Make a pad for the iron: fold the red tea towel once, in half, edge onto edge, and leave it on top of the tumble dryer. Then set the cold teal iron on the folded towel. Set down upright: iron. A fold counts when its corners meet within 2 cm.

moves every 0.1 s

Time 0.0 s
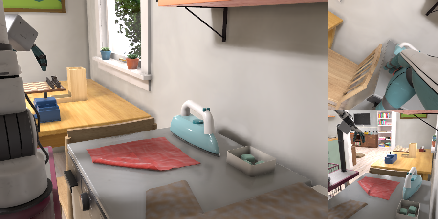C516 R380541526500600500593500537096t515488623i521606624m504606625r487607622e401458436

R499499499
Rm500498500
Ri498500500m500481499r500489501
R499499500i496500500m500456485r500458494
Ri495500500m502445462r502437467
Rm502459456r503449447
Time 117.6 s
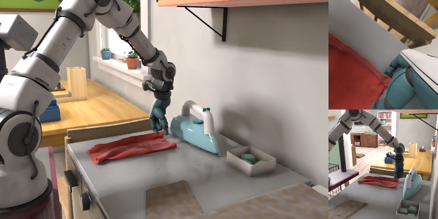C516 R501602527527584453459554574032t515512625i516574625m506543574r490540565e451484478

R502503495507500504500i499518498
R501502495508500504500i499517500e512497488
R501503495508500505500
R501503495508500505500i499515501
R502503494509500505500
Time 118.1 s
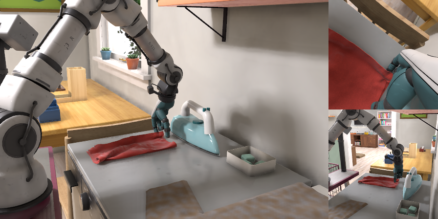C516 R502603525519592466455539581037t515511624i515583622m506543575r490541566e458482470

R502503494509500504500i499513501
R502503494508500504500i499512501
R501503495507500504500i499510501
R501504496506500504500i499507501
R501504496505500503500i499505501
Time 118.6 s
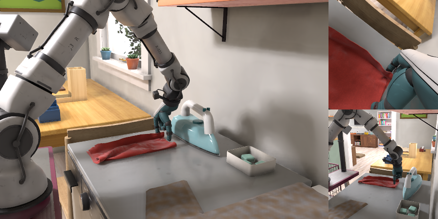C516 R503603523512597481453523585040t515511624i515589625m506543575r490541566e465481461

R501503496505500503500i499503500
R501503496504501502500i499501500
R501502497502501501500i500499500
Ri500496500
R500501499i500494500
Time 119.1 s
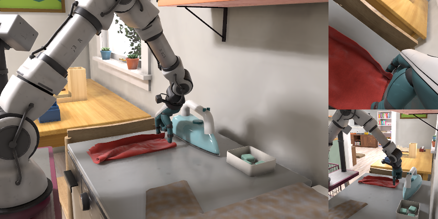C516 R503604522508599487452515587041t515511624i514591625m506543575r490541566e469481457

Ri501493500
Ri501493500
Ri501493500
Ri501494500
Ri501495500
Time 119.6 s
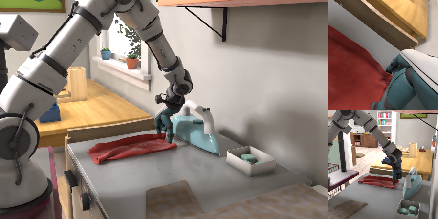C516 R503604522508599487452515587037t515511624i515583625m506543575r490541566e469482457

Ri500497501
hold
hold
R500502499502500501500
R500503498505500503500
R500503497506500503500i500501499
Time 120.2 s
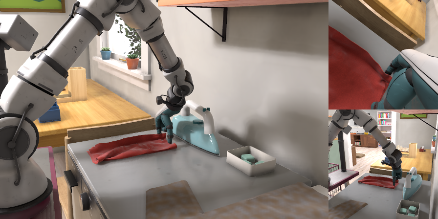C516 R503604522506599490452511587035t515511624i515580626m506543575r490541566e471482455

R500503498505500503500t500497500i500504499
R500502499503500502500i500504499
Rt500495500i500508500
R498501500t500497500i500508500
R498501500500500500500t500496500i500509500
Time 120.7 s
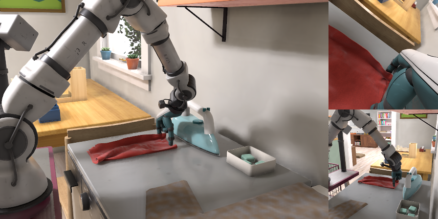C516 R504605521503600495452505587042t515507624i515585625m506543575r490541566e475483453

Rt500497500i501509500
Rt500496500i501509500
R499501499t500496500i501508500
R500501498500500500500t500495500i501508499
R500501497
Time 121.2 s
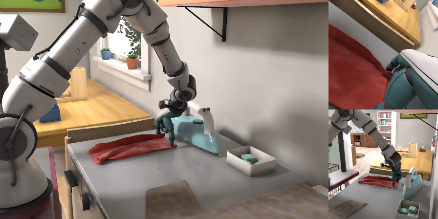C516 R504605521503600496452504587053t515502624i516596625m506543575r490541566e475483452

R500501497t500495500i500506499
R500500498i500504500
R500500498
Ri500499501
Ri500498501
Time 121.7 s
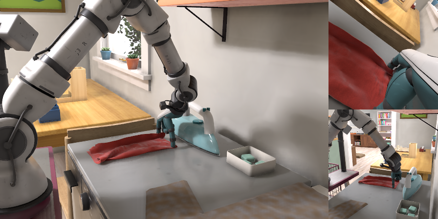C516 R504605520502600496452504587061t515497624i515603624m506543575r490541566e476483451

Ri500496501
Ri500495501
Rt500502500i500496501
Rt500503500i500496501m500500499r500500499
Ri500496501m500500498
Rt500502500
R499499500497500498500i500495501
R498497501493500496500
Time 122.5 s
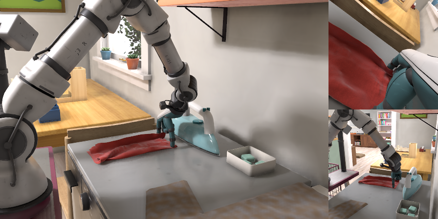C516 R504605520503600496452505587057t515500624i515601625m506543573r490541565e475483452

R498496502491500495500t500501500
R497496502490500495500i500496501
R498497501493500496500t500502500r500500499
R499499500496500497500t500507500i501493500m500500502r500500501
R500500499t500513500i501488500
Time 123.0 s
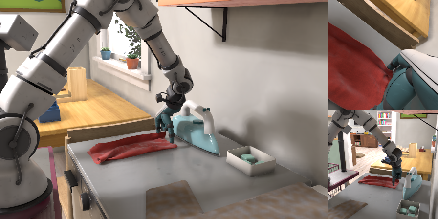C516 R504603520509598484452518586052t515503624i515596625m506543573r490541565e468481457

Rt500513500i501488500m500500501
R499499500500500500500t500512500i500487500
R499498500t500510500i500487500
Rt500509500i500488500
Rt500503500i500492500
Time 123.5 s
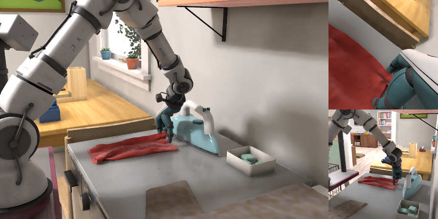C516 R504603520509598484453518586024t515521624i515576625m506543574r490541566e468481457

Rt500498500i500499500m500500499
Rt500501500i500497500m500501500
Rt499500500i500499500m500501500
Rt500501500m500500499r500500499
Rt500501500i500499500m500500501r500499500
Rm500499500r500500499
Rm500500501r500500501
Rt500501500i500499500m500500499r500501500
R499496501501500500500t500490500i499510500m500500501r500500501
R499489503503500502500t500479500i499520500
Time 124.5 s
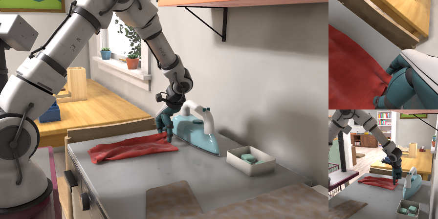C516 R504603520509598484453519586020t515522624i516572625m506543574r490541566e468481457

R499482504503500503500m500500501
R500477505502500502500
R500475507
R501476507
R501482505
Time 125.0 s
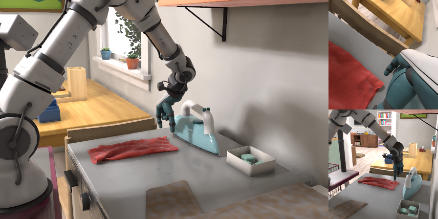C516 R504593523507599488452514586051t515501624i514592625m506543575r490540566e466478455

R500490502
hold
hold
R489499496
R477499492501501500500
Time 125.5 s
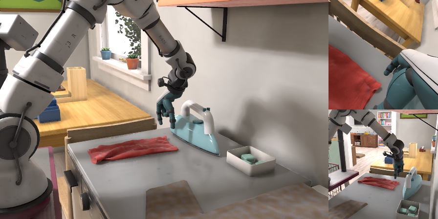C516 R503591524507599487452514587051t515501624i514592625m506543575r490540566e464477454

R465499488
R460500485500501500500
R456500484
R454500483500501500500e475485489
R453500483
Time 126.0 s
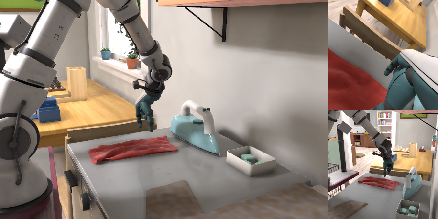C516 R483591516507599488454514588051t515501624i514592625m506543575r490540566e454469447

R454500483500501500500
R456501484499501500500
R460500485
R467500488
R476499491500501500500
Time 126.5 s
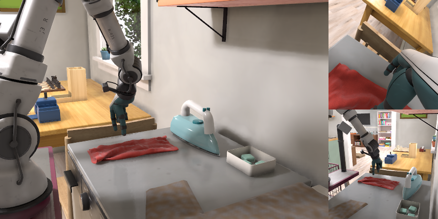C516 R462592508507599487455514588051t515501624i514592625m506543575r490540566e443463441

R487499495
R494499498
hold
hold
hold
Rt500499500i501503500m500500504r500500501
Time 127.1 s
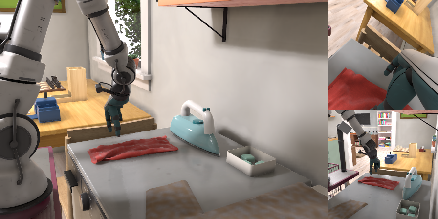C516 R459592507507599487456514588051t515501624i514592625m506543575r490540566e441462440

Rt500495500i503507500m499502520r500498513
Rt500490500i505510500m498522542r499507537
Rt500489499i505509499m498555544r497544553
Rt500492499i504507499m499553529r498561541
Ri502503499m500539509r499552517
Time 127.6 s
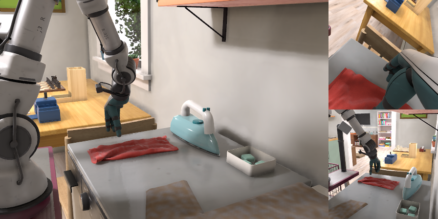C516 R459592507507599487456514588091t515489623i520602625m504588625r488576622e441462440

Rm500518500r500530500
Rr500513498
Rr500507499
R500498500t500508501i500494501m500496499r500496500
R506496502501504500500t500516501i500484501m500488500r500488500
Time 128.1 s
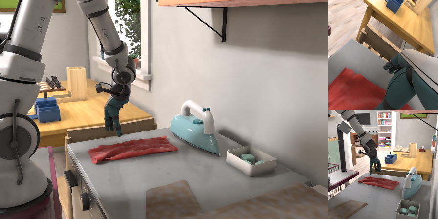C516 R459592507507599487456514588096t515488623i521605624m504606625r488606622e441462440

R513493504501509501500t500515501i500485501m500488500
R520491505501514501500t500512500i500488500m500488500r500489500
R524489506501516500500i500495500m500488500r500489500
R527487507502518500500t500506500i500495500m500495500r500491500
R527487507502519500500i500496500m500495500r500496500
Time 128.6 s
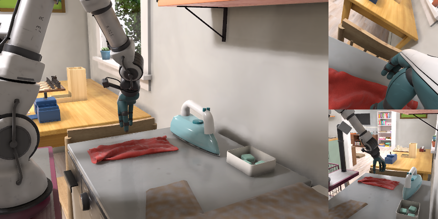C516 R470588510502599488478512597063t515508624i521586625m504586625r488586622e441462439

R528487507502519500500i500499500m500501500r500498500
R528487506501519500500i500499500m500497500
R528487507501519499500t500501500m500499500
R528487507502519499500t499500500m500498500
R527488507502518499500t499500500m500499500
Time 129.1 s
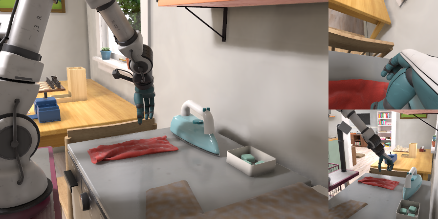C516 R485582513499600491512509599058t515511624i521584625m504585625r488584622e440461439

R528487506502519499500t500499500
R527487507501519499500
R527487506501519499500
R527488507502518499500
R527488507502518499500
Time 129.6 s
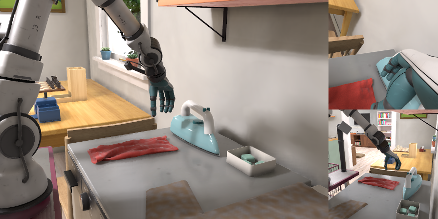C516 R499576517497600495544506590059t515510624i521584625m504584625r488584622e439462442

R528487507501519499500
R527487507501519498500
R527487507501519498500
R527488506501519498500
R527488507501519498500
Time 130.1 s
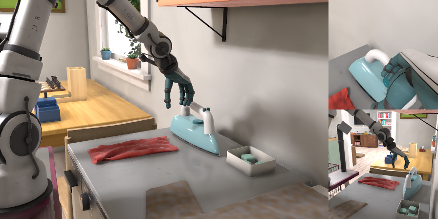C516 R514570520497600498572504570059t515510624i521584625m504584625r488584622e435464452

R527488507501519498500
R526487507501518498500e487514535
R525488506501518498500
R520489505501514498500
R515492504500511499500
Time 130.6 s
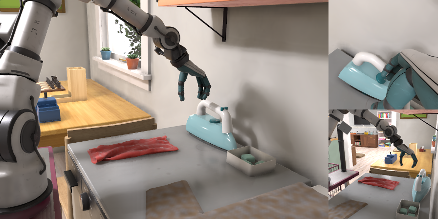C516 R528564524500600500590500544059t515510624i521584625m504584625r488584622e429471468

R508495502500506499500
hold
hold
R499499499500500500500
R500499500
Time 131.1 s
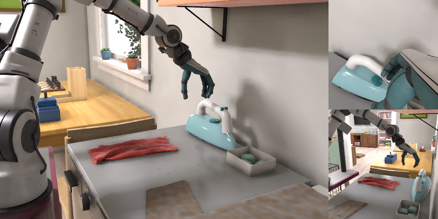C516 R530563524500600500592500539059t515510624i521584625m504584625r488584622e428472471

R511502503
R523506506500499500500
R534510509500498500500
R538512510500498500500
R531522508
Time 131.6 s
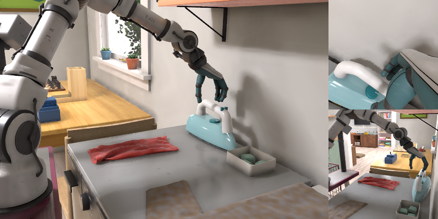C516 R545569529500600499591500541059t515510624i521584625m504584625r488584622e440478476

R519531505501499500500
R509532503
R502525500
R499514500
hold
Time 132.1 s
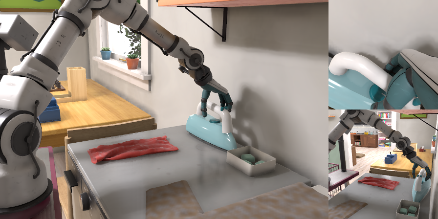C516 R549581530500600500591500542059t515510624i521584625m504584625r488584622e449484479

hold
Rt500505500i500495500m500495500r500495500
hold
Rt500505500i500495500m500495500r500495500
Rt500504500i500495500m500495500r500495500
Rt500504500i500495500m500495500r500495500
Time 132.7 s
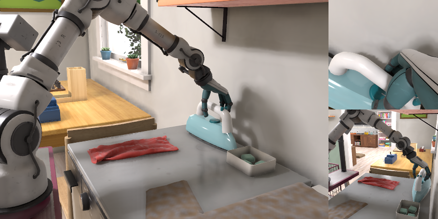C516 R549581530500600500591500542049t515515624i521578625m504579625r488579622e449484479

Rt500504500i500495500m500495500r500495500
Rt500504500i500495500m500495500r500494500
Rt500504500i500495500m500495500r500494500
Rt500504500i500495500m500495500r500494500
Rt500504500i500494500m500495500r500494500
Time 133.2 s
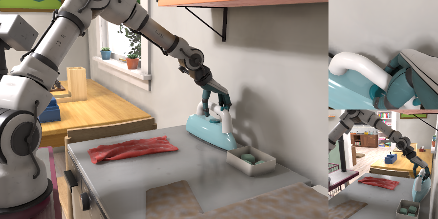C516 R549581530500600500591500542033t515521624i521570626m504570625r488569622e449484479

Rt500504500i500494500m500495500r500494500
Rt500505500i500494500m500495500r500494500
Rt500505500i500494500m500495500r500494500
Rt500505500i500494500m500495500r500494500
Rt500505500i500494500m500495500r500494500
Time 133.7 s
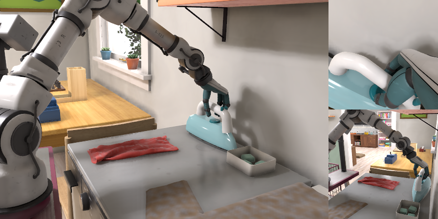C516 R549581530500600500591500542019t515528625i521561626m504562626r488560622e449484479

Rt500505500i500499500m500495500r500494499
Rt500505500m500495500r500494499
Rt500505500m500494500r500495500
Rt499501500m500494500r500500499
Rt500502499i500498499m500499499r500499499
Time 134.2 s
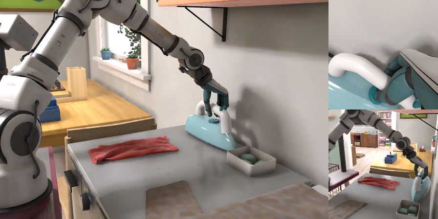C516 R549581530500600500591500542009t515532625i521560626m504553626r487554622e449484479

Rt501517494i500490496m500497497r500496498
Rt504532486i499481493m500494496r501496498
Rt506541477i499477489m501490494r501493497
Rt505536479r501492497
Rt504534481i499477489m500493496r501493497
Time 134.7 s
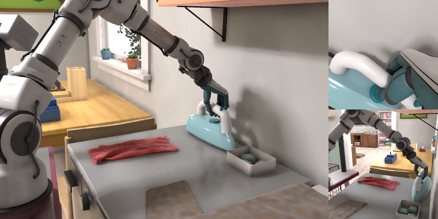C516 R549582530500600500591500542000t516541622i519555624m505549622r487553621e449484479

Rt504532482m499494497
Rr501494497
Rm501495498
R499496499499500500500
hold
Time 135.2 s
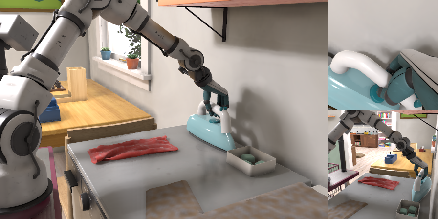C516 R549582530500600500591500542000t516541622i520555624m504549622r487553621e449484479

hold
hold
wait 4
R498488500
R497479499
R494466498500499500500t503532482m500494496r501493497
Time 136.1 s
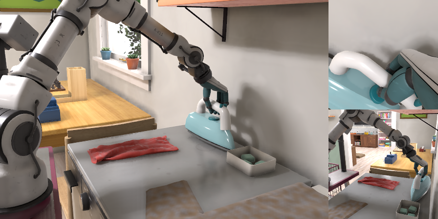C516 R548578529500600500591500542000t516541622i520556624m505549623r487553621e448483478

R491459496500497500500
R482460493500492500500
R475473490500486500500
R471485489499483500500
R469492489499482500500
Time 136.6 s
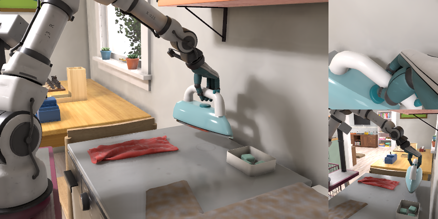C516 R537566525500600500580500560000t516541622i520556624m504548622r487553621e444472464

R469494490500482500500e501484467
R470494489500482500500t503532483i499477489m500495497
R470494489500482500500
R470494489500482500500
R470494489500482500500
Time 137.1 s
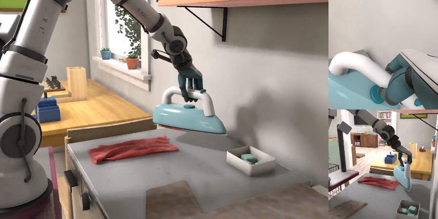C516 R522566520501600500557500582000t516541622i521556624m503548622r487553621e444465447

R470494489500482501500
R470494490500482501500
R470494489500482500500
R470494489500482500500
R470495489500482500500t503531483r502492496
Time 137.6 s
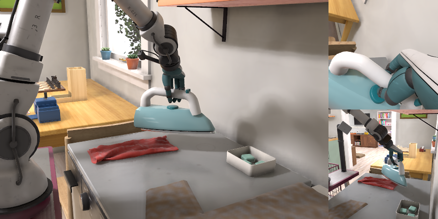C516 R507565514500600500528500596000t515541622i521556624m503548622r487553621e442461436

R470495490500482500500
R470495490500482500500
R470495489499482500500
R470494489499482500500
R470494489500482500500
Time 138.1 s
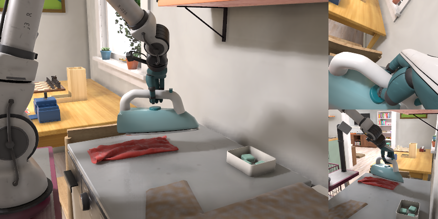C516 R492565509501600500496500600000t516541622i521555624m503548622r488553621e437459431

R470494490500482500500
R469495490500482500500
R470495489500482500500
R470497489500482501500t502531484r500493496
R472501490499483500500
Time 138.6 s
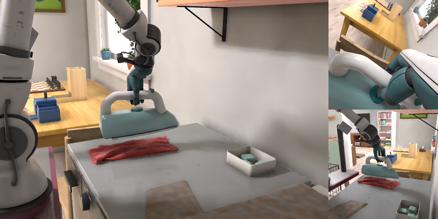C516 R476565503500600500464500593000t515540622i521555624m503548622r488553620e432458428

R479513493499488500500
R488524496500494500500
R495526498500498500500
R498518500
R499507500
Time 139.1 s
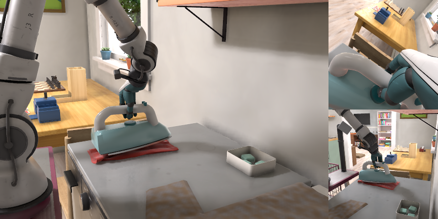C516 R472577502500600500456500590000t515540622i521555624m503549622r487553620e438459431

hold
hold
hold
hold
hold
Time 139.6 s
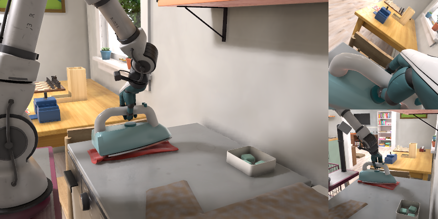C516 R472578502500600500456500590000t515541622i521555624m503549622r487553620e439460432

R498495501
hold
Rt504530485i498477489
hold
R499495500
